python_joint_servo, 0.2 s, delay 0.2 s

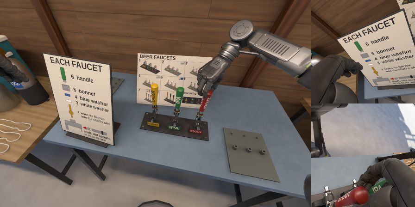R joints 95 55 -87 79 128 -95 -86, 443 -286 262, 0 0 -100, -40 92 0, 29, tips 15 24 124, 24 68 126, 6 67 125, -10 40 66, -21 39 60. L joints 89 61 -36 127 87 -115 57, 343 270 423, 0 0 -100, -100 0 0, 96, tips 15 12 123, 21 -106 124, 4 -106 125, -13 -107 122, -28 -104 102. Torso joints 383. Base. Head -9 45. Camera 74 -12 617, 69 -11 -72, -16 -99 0
right.servo_j([1.652, 0.960, -1.524, 1.376, 2.242, -1.663, -1.493])
right.gripper.move(0.029)
right.move_thumb(0.015, 0.024, 0.124)
right.move_index(0.024, 0.068, 0.126)
right.move_middle(0.006, 0.067, 0.125)
right.move_ring(-0.010, 0.040, 0.066)
right.move_little(-0.021, 0.039, 0.060)
left.servo_j([1.546, 1.062, -0.631, 2.219, 1.511, -2.014, 0.997])
left.gripper.move(0.096)
left.move_thumb(0.015, 0.012, 0.123)
left.move_index(0.021, -0.106, 0.124)
left.move_middle(0.004, -0.106, 0.125)
left.move_ring(-0.013, -0.107, 0.122)
left.move_little(-0.028, -0.104, 0.102)
torso.move(0.383)
base.move(0.000, 0.000, 0.000)
head.move(-0.163, 0.794)

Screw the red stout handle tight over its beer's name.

right.servo_j([1.686, 1.222, -1.560, 1.767, 1.978, -1.137, -0.603])
right.gripper.move(0.009)
right.move_thumb(0.020, 0.061, 0.110)
right.move_index(0.022, 0.049, 0.119)
right.move_middle(0.005, 0.051, 0.118)
right.move_ring(-0.010, 0.040, 0.061)
right.move_little(-0.020, 0.039, 0.055)
left.servo_j([1.533, 1.070, -0.632, 2.226, 1.506, -2.003, 0.996])
torso.move(0.386)
